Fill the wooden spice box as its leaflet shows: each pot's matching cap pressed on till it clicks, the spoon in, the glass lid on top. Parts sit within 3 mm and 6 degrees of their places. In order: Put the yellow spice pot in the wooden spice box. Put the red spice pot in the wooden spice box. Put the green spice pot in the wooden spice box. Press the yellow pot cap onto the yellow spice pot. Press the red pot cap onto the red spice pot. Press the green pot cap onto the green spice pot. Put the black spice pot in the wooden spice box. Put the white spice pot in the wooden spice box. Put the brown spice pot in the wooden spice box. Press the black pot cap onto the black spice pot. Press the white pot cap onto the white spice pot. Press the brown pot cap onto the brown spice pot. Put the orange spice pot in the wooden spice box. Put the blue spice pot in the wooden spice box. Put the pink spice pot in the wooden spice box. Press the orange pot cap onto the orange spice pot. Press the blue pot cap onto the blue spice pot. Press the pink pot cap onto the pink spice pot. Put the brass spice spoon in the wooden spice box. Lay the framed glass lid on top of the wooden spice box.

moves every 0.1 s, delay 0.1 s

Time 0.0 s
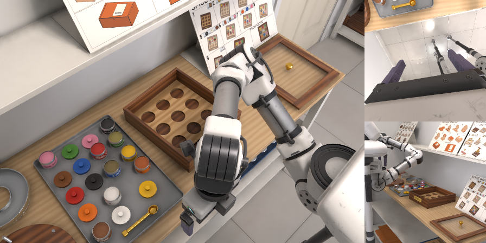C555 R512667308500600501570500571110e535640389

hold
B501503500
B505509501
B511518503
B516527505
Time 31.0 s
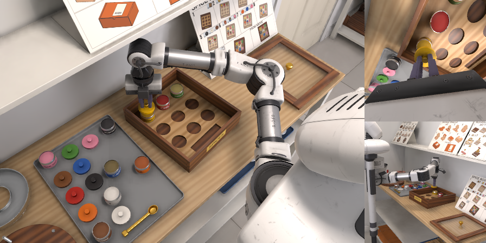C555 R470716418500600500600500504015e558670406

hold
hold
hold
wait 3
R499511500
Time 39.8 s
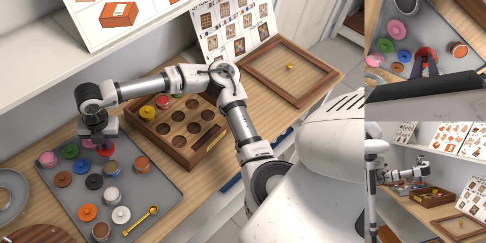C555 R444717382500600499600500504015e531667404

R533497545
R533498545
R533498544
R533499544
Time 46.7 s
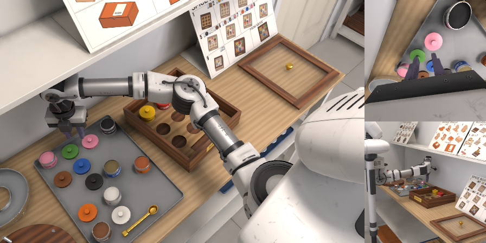C555 R411723388500600499600500504032e499673390

R487506492
R494504496
hold
hold
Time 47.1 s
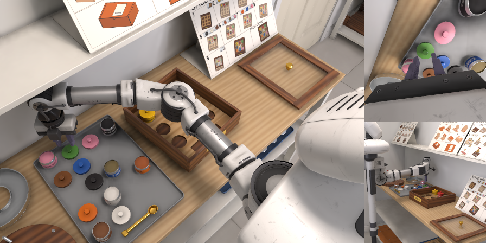C555 R406726385500600500600500504032e496673387

hold
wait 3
R500499500
hold
R499499500
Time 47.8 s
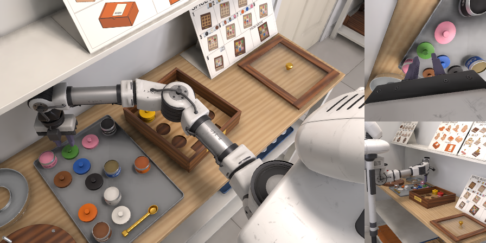C555 R406725385500600500600500504032e496673387

hold
R500500500
R501502500
R500512500
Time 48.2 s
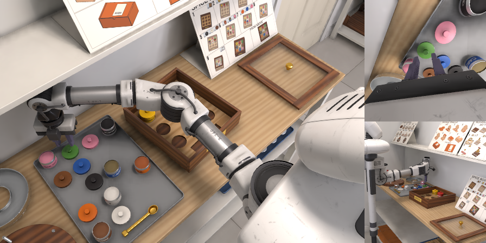C555 R406725385500600500600500504032e496673387

R500522500
R500525500
R500521500500500500469
R500513500
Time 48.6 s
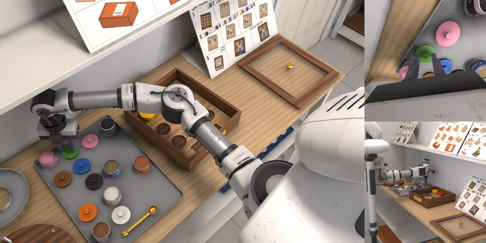C555 R406733385500600500600500504032e496678388

R500507500
hold
hold
hold
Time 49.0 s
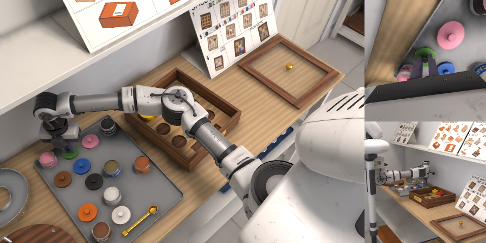C555 R406736385500600500600500504014e496678388

R500490500
R502478501
R511466508
R523463516
R534469524
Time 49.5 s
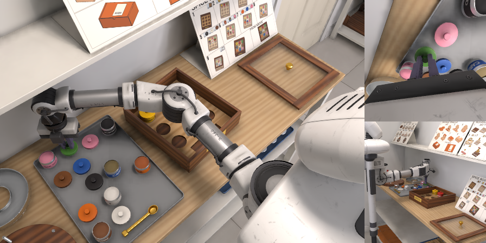C555 R409726387499600500600501504014e500672391

R541479528
R543486531
R544489532
R545491532
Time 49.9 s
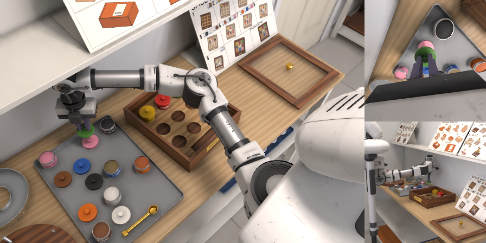C555 R426717399499600500600501504014e518669400

R546493531e543501515
R546494532
R545496532
R545496532
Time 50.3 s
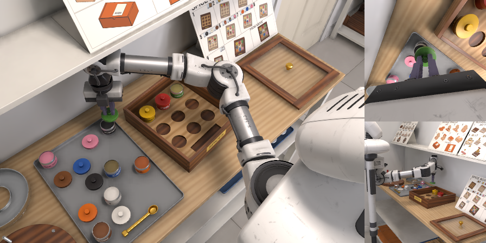C555 R445714412499600500600501504014e536669405

R545497532
R546498532
R546499532
R545500532501500500500
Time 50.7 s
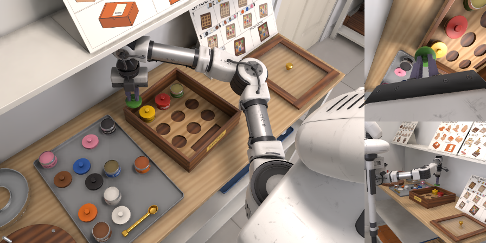C555 R464713426500600499600500504014e553669407

R545500532
R546502532
R545503532
R538504527
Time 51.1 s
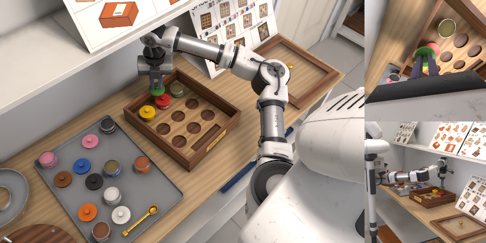C555 R483714439499600500600501504014e567670405

R530504521
R521503515
R514502510
R507502505
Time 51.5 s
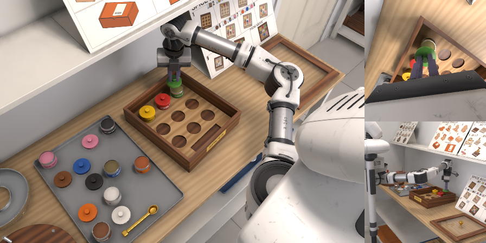C555 R494715447500600500600500504014e573671404

hold
R500500500
hold
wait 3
R499511500
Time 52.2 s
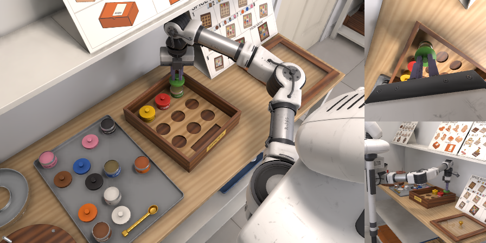C555 R496715448500600500600500504014e573671404

R499521499
R499524500
R500518500
R500513500
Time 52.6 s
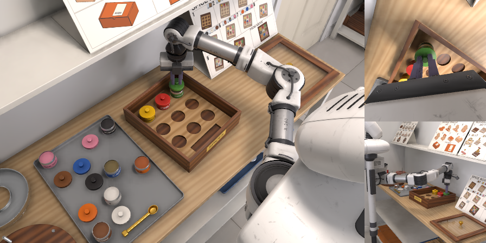C555 R495723448500600500600500504014e574675405

R500510500
R500509500
R500509500
R500510500
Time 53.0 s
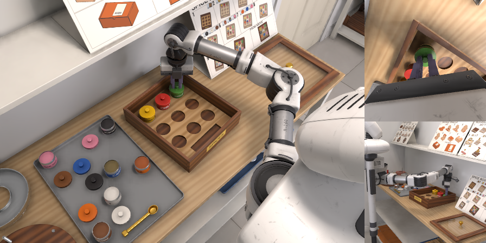C555 R495726448500600500600500504014e574677405

R500512500
hold
hold
R500506500
R500500500
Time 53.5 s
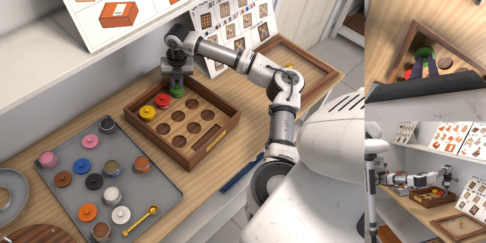C555 R495727448500600501600500504015e574677405

R500496500
R500494500
R500494499
hold
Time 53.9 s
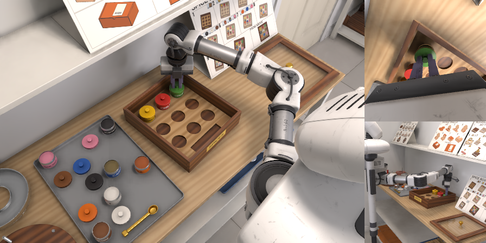C555 R495725448500600500600500504015e574676405

hold
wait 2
R500503500
R500506500500500500513
R500505500
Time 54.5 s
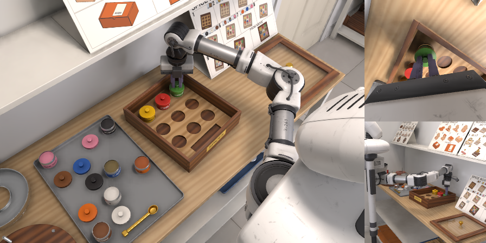C555 R495726448500600500600500504015e574676405

R500502500
hold
hold
hold
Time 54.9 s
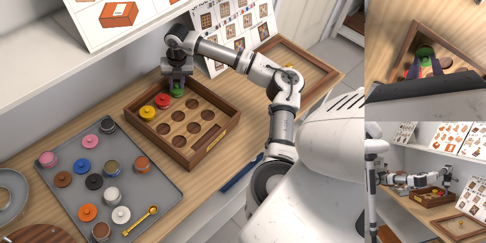C555 R495727448500600500600500504028e574676405

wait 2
R499489496
R498478489500500500539
R497471473
R495472459
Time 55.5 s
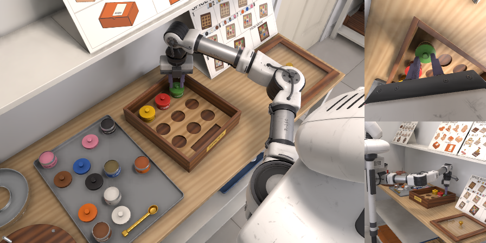C555 R495721444500600500600500504028e575673404

R493478450
R490484446
R486489444
R481493446e490496502
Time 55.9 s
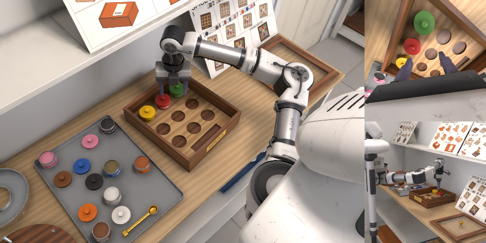C555 R491712424500600501600500504067e578668403

R471497451
R462501458
R453505470
R447508483499500500500
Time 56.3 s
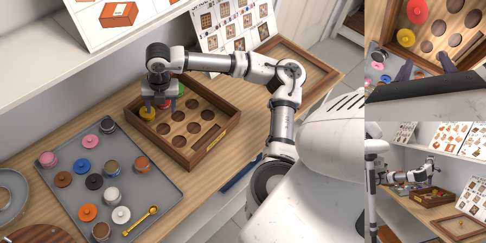C555 R478711405500600501600500504067e565666405

R444511495
R444513503
R445516508
R447518512
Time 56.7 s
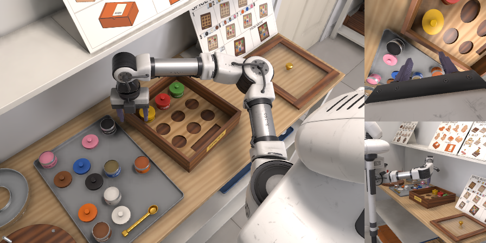C555 R455716403500600500600500504067e542668406

R456519512
R466517511
R477513508
R485509506
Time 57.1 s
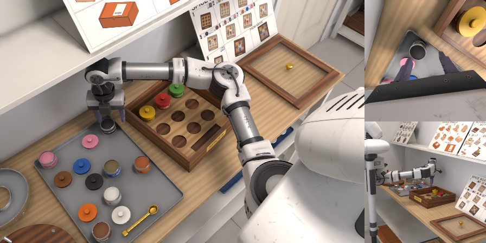C555 R438723407500600500600500504067e527672403

R493506503
hold
hold
hold
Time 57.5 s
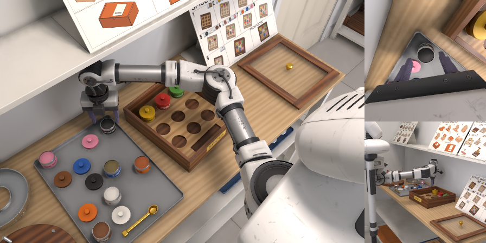C555 R436725408500600500600500504067e525672403

hold
R500510500
R501520500
R501524500
R500520500500500500460
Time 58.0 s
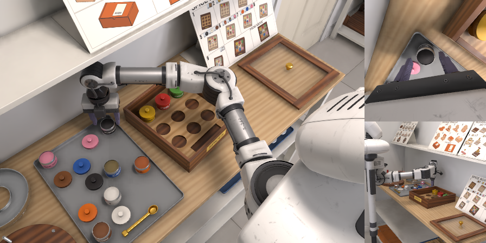C555 R436730408500600500600500504067e526676403

R500513500500500500460
R500506500500500500460
hold
R500500500500500500460
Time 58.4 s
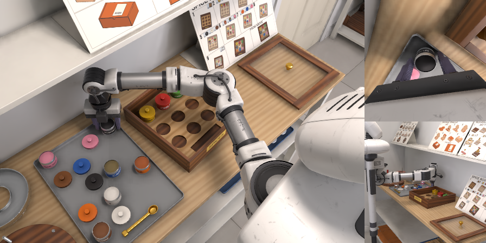C555 R436735408500600500600500504049e526677404

R500500500500500500490
R500500500500500500490
R500500500500500500490
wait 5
R501489500
R503476500
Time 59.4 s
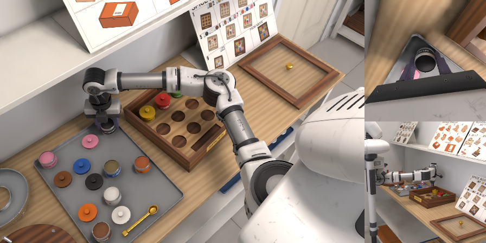C555 R436734408500600500600500504048e526677404

R511462500
R521456499
R533460499
R543469499
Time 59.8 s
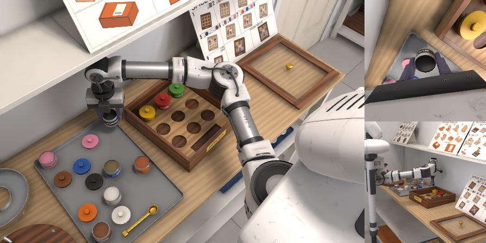C555 R444718408499600500600501504048e534668404

R550482499
R553491499
R555499499
R554503499
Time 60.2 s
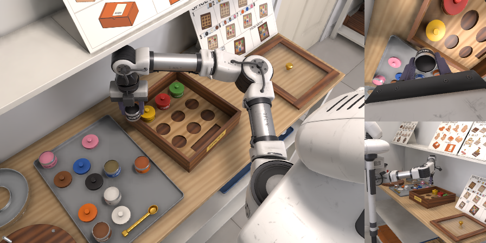C555 R465713408499600500600501504048e555666406

R547505499
R537505499
R526503499
R517502499
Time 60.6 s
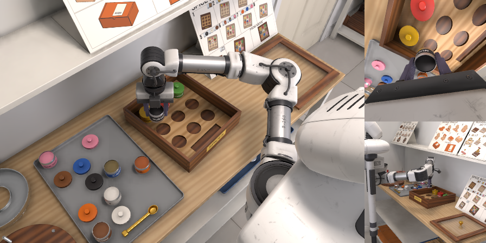C555 R482714407500600500600500504048e571667404

R508501500
hold
hold
hold
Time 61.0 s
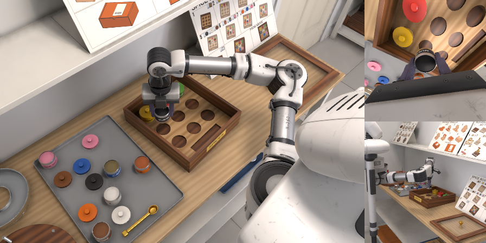C555 R484715407500600500600500504048e573668404

hold
R500509500
R500520501e501514502
R500529501
R500531501
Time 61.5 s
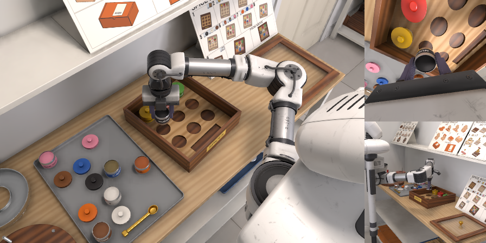C555 R484720407500600500600500504048e573672404

R501529500
R500523500
R500517500
R500512500
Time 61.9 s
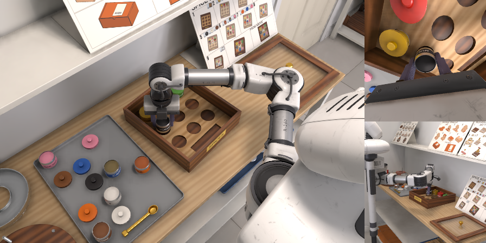C555 R484731407500600499600500504048e574677405

R500508500
R500505500500500500510
hold
hold
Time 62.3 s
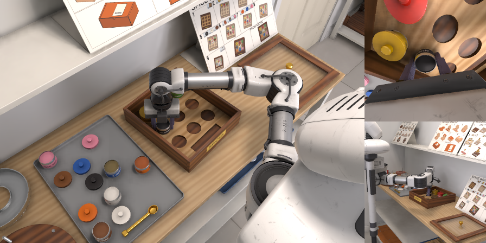C555 R484734407500600500600500504048e574678405

hold
hold
hold
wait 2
R500488500
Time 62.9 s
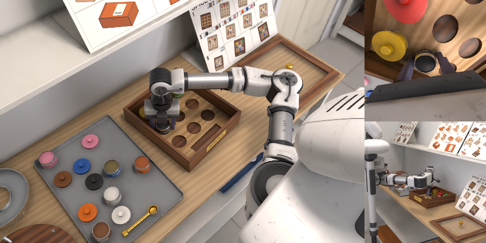C555 R484734407500600500600500504058e574678405

R500475499
R498461495
R493457489500500500508
R484470474
